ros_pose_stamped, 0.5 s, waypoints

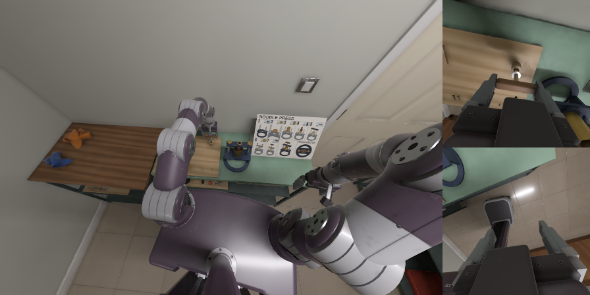R 258 -293 331, 0 0 -100, 0 -100 0, 94. L 564 221 128, -1 0 -100, 15 -99 0, 79. Camera 10 16 936, 51 12 -85, 23 -97 0
right_pose: {position: {x: 0.2584, y: -0.2926, z: 0.3314}, orientation: {x: 1.000, y: 0.000, z: -0.001, w: 0.001}}
right_gripper: {position: 0.0940}
left_pose: {position: {x: 0.5635, y: 0.2212, z: 0.1280}, orientation: {x: 0.997, y: 0.077, z: -0.004, w: 0.002}}
left_gripper: {position: 0.0792}

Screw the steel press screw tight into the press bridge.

right_pose: {position: {x: 0.2575, y: -0.2927, z: 0.3316}, orientation: {x: 1.000, y: 0.000, z: 0.000, w: 0.001}}
left_pose: {position: {x: 0.5437, y: 0.1655, z: 0.2557}, orientation: {x: 0.998, y: 0.064, z: -0.005, w: 0.002}}
left_gripper: {position: 0.0705}
